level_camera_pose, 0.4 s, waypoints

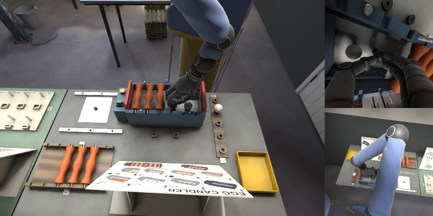R 50 672 487, -35 94 3, -92 -33 -22, 16, tips 0 -18 174, 15 20 178, -15 20 178. Base. Camera 1570, -2 83 56, 100 2 0
R512668372465594503408467478016t500500500i500500500m500500500 B500500500

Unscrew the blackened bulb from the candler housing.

R513668371464593502408465484017t500499500i500501500m500501500
